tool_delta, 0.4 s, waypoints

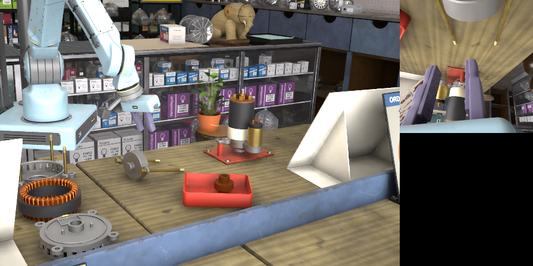R -146 381 1293, 30 95 14, -80 17 57, 31. Base. Camera 527, 1 29 96, 100 -3 0

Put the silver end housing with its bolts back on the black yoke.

R581530514488475520500 B500500500
